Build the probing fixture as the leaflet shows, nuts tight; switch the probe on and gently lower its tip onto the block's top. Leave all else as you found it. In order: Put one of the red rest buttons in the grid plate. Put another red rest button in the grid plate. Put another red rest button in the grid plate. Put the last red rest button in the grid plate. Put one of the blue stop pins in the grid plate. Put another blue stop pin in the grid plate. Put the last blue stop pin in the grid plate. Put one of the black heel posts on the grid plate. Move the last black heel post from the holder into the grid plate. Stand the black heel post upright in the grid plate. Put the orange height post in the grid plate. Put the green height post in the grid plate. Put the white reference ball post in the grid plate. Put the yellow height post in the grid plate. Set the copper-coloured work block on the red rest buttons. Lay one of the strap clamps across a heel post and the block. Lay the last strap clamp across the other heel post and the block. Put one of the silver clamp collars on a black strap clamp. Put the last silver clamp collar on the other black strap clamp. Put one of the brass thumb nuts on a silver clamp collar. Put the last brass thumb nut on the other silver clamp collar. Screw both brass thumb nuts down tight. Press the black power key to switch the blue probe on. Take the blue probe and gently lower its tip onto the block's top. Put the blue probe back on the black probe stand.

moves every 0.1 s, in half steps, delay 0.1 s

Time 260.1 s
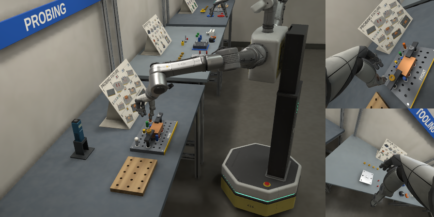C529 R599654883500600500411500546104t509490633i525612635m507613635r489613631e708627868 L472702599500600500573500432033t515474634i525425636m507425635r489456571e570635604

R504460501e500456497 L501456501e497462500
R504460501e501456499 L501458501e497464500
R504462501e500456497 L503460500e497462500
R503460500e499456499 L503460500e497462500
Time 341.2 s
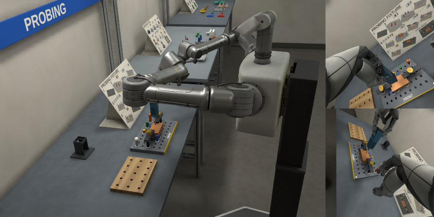C529 R506704671500600500416500445049t513518634i526583636m507584635r489544571e609646716 L479691622500600500596500471031t515474634i526427635m507427635r489454560e470638531

L501510496t502476493
L501508496t502476493
L503504497t502476493
L501502499t502476493
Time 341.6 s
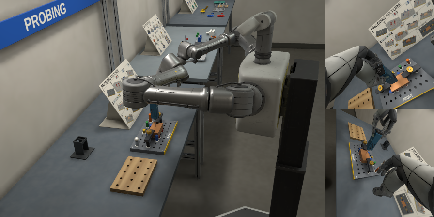C529 R506704671500600500416500446049t513518634i526583636m507584635r489544571e609646716 L479693622500600500596500471031t515474634i526427635m507427635r489454560e470640531

Lt502476493
L501500496t502476493
L501500496t502476493
Lt502476493
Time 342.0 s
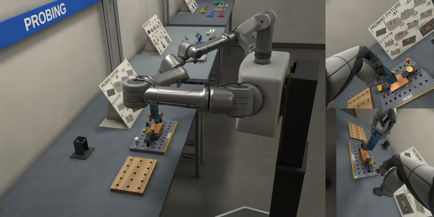C529 R506704671500600500416500446049t513518634i526583636m507584635r489544571e609646716 L479694622500600500596500471031t515474634i526427635m507427635r489454560e470640531

L501498499t502476493
L503500497t502476493
Lt502476493
Lt502476493
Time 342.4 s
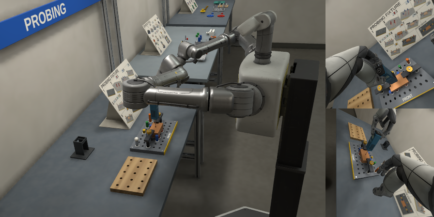C529 R506704671500600500416500446049t513518634i526583636m507584635r489544571e609646716 L479695622500600500596500471031t515474634i526427635m507427635r489454560e470641531

L500500497t502476493
Lt502476493m499512495
Lt502476493
L503498497t502476493
Lt502476493
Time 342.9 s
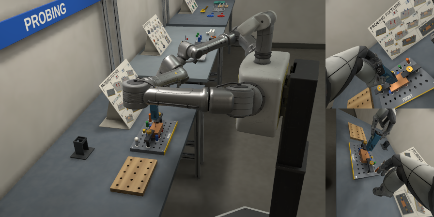C529 R506704671500600500416500446049t513518634i526583636m507584635r489544571e609646716 L479695622500600500596500471031t515474634i525427635m507427635r489454560e470641531

Lt503475493
Lt503475493
Lt503475493
Lt502475493
Lt502475493
Lt502476493
Lt502476493
Lt502476493
Lt502475493
Lt502475493
L500500497t502475493
Lt502475493
Lt502476493
Lt502476493
Lt502476493
L501492496t502475493
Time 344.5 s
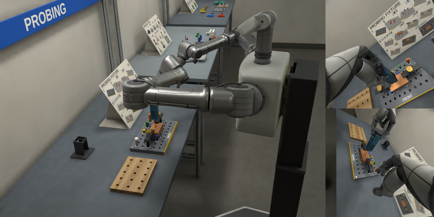C529 R506704671500600500416500446049t513518634i526583636m507584635r489544571e609646716 L479695622500600500596500471031t515474634i525427635m507427635r489454560e470641531

L501480496t502475493
L488468492t502475493
L467462486t502475493
L441464479t502475493
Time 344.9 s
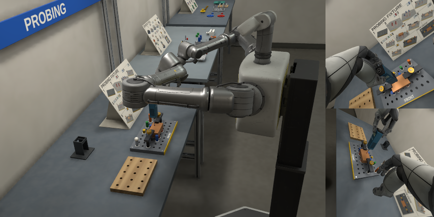C529 R506704671500600500416499445049t513518634i526583636m507584635r489544571e609646716 L476690621500600500596500471031t515474634i525427635m507427635r489454560e469638528

L421470471t502475493e495480449
L409476466t502475493e496486448
L405480465t502476493e498492452
L406484466t502476493e499494459
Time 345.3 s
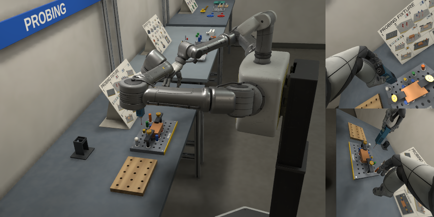C529 R506704670500600500416500446049t513518634i526583636m507584635r489544571e609646716 L456685615501600500596499471031t515474634i525427635m507427635r489454560e469634517

L406484466t502476493
L406486466t502475493
L406490464t502475493
L405492465t502475493
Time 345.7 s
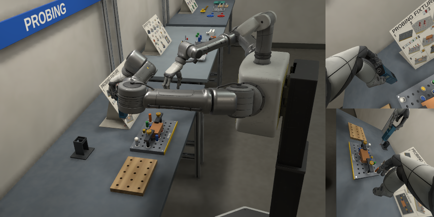C529 R506704671500600500416499446049t513518634i526583636m507584635r489544571e609646716 L435683608501600500596499471031t515474634i525427635m507427635r489454560e469634510

L405492465t502475493
L405492465t502475493e500502494
L406494466t502475493e500500500
L406496466t502475493
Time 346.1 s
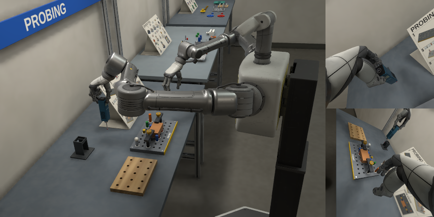C529 R506704671500600500416500446049t513518634i526583636m507584635r489544571e609646716 L414682601501600500596499471031t515474634i525427635m507427635r489454560e469634508

L406500466t502476493
L406502466t502476493
L406506469t502476493
L422520473t502475493
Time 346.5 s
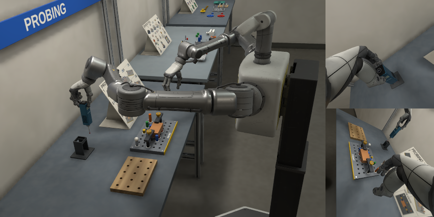C529 R506704670500600500416500446049t513518634i526583636m507584635r489544571e609646716 L392683593501600500596499471031t515474634i525427635m507427635r489454560e468637512

L451540483t502475493
L477550490t502475493
L496546496t502475493e499524513
L503528500t502475493
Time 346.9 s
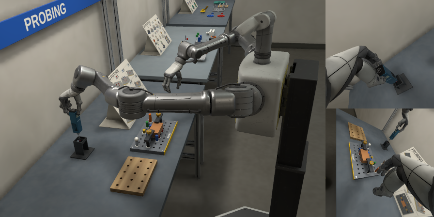C529 R506704670500600500416500446049t513518634i526583636m507584635r489544571e609646716 L385693591501600500596499471031t515474634i525427635m507427635r489454560e468642515

L504510498t502475493
Lt502475493
Lt502475493m499512496
Lt502475493
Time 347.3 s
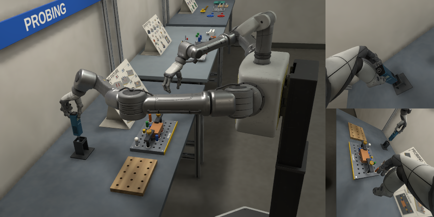C529 R506704670500600500416500445049t513518634i526583636m507584635r489544571e609646716 L385694591500600500596500471031t515474634i525427635m507427635r489454560e468643515

Lt502475493
Lt502476493
Lt502476493
Lt502476493
Lt502476493
Lt502476493
Lt502476493
L504496498t502476493
Lt502476493
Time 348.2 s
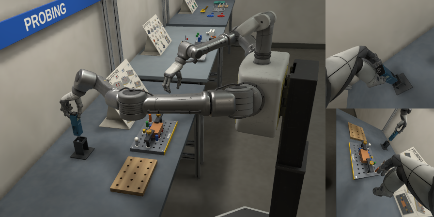C529 R506704670500600500416500446049t513518634i526583636m507584635r489544571e609646716 L385694591500600500596500471031t515474634i525427635m507427635r489454560e468643515

Lt502476493
Lt502476493
Lt502476493
L503502497t502476493
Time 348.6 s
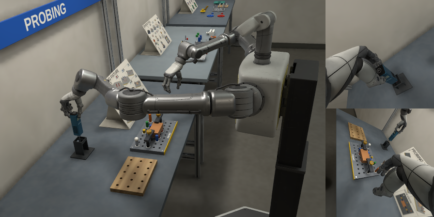C529 R506704670500600500416500445049t513518634i526583636m507584635r489544571e609646716 L385694591500600500596500471031t515474634i525427635m507427635r489454560e468643515

L500508497t502476493
L500512497t501476493
L503512497t501476493
L504512498t501476493
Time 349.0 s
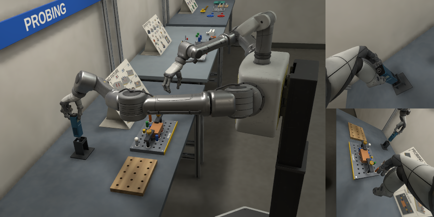C529 R506704671500600500416500446049t513518634i526583636m507584635r489544571e609646716 L385697591500600500596500471031t515474634i525427635m507427635r489454560e468645515

L504512498t501476493
L504514498t501476493
L503516497t501476493
L503518497t501476493
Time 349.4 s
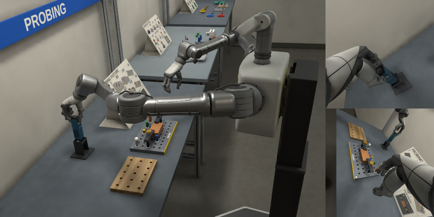C529 R506704670500600500416500445049t513518634i526583636m507584635r489544571e609646716 L385701591500600500596500471031t515474634i525427635m507427635r489454560e468647515

L503516497t501476493
L503510497t501476493
L503504497t501476493
L503502497t501476493
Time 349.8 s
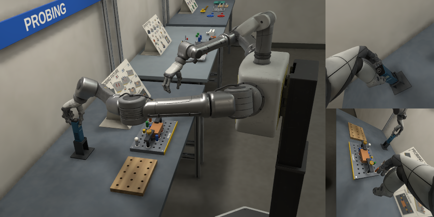C529 R506704670500600500416500445049t513518634i526583636m507584635r489544571e609646716 L385704591500600500596500471031t515474634i525427635m507427635r489454560e468649515

L501502499t501482495i499509498m500509497
Lt500494499i500503499m500503499
L503500497t500501500i500499500m500499500
hold
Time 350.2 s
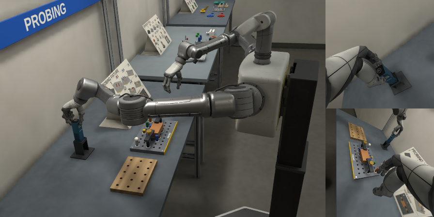C529 R506704670500600500416500446049t513518634i526583636m507584635r489544571e609646716 L385705591500600500596500471033t514475634i526426635m507426635r489454560e468649515

Li500499500m500499500
Lt500500499i500499500m500499500
Lt500502500i500497500m500497500
Lt499506500i500493500m500493500r500501503
Lt499508500i500492500m500492500r500501506
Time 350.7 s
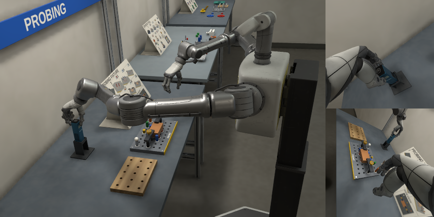C529 R506704671500600500416500446049t513518634i526583636m507584635r489544571e609646716 L385705591500600500596500471040t514478634i526422636m507422636r489454560e468649515

Lt499505500r500501506
Lr500501506
Lr500501505
Lt500499500r500501505
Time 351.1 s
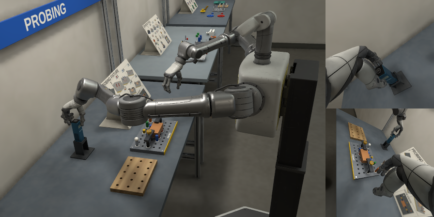C529 R506704670500600500416500445049t513518634i526583636m507584635r489544571e609646716 L385705591500600500596500471051t513483634i526416636m507416636r489456568e468649515

Lr500501503
hold
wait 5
L503480497
L506462497
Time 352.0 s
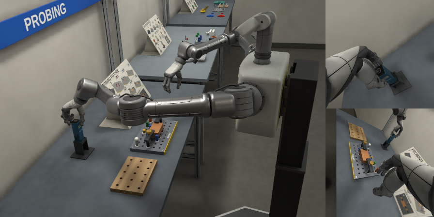C529 R506704670500600500416500446049t513518634i526583636m507584635r489544571e609646716 L385705591500600500596500471050t513482634i526416636m507416636r489457571e468648515

L513444495
L525436493e501462484
L549436485
L573442479
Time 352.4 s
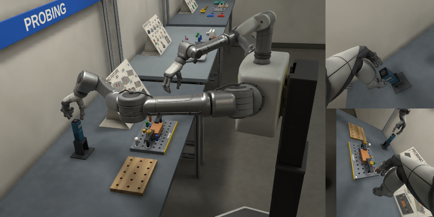C529 R506704671500600500416500445049t513518634i526583636m507584635r489544571e609646716 L389693590500600500596500471050t513482634i526416636m507416636r489457571e468641508

L582452475
L584458476
L578466479
L568472481e508478467
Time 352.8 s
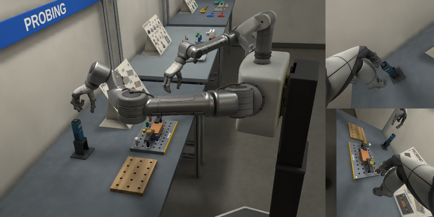C529 R506704670500600500416499445049t513518634i526583636m507584635r489544571e609646716 L406682586499600501596502471050t513482634i526416636m507416636r489457571e470635495

L553484486e507480477
L539492490e505488486
L521496492e501498496
hold
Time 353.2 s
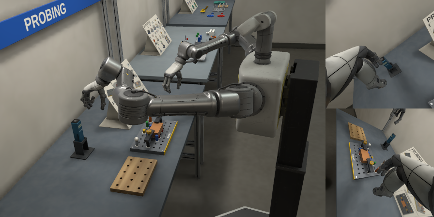C529 R506704670500600500416500445049t513518634i526583636m507584635r489544571e609646716 L416679583499600500596501471050t513482634i526416636m507416636r489457571e472632490

hold
hold
hold
hold
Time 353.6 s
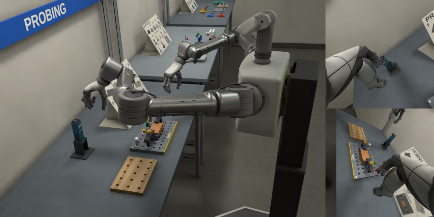C529 R506704670500600500416500445049t513518634i526583636m507584635r489544571e609646716 L416679583500600500596500471050t513482634i526416636m507416636r489457571e472632490

hold
hold
hold
hold
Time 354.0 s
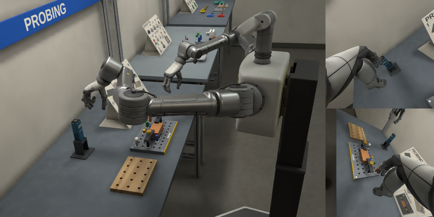C529 R506704670500600500416500445049t513518634i526583636m507584635r489544571e609646716 L416679583500600500596500471050t513482634i526416636m507416636r489457571e472632490

hold
hold
hold
hold
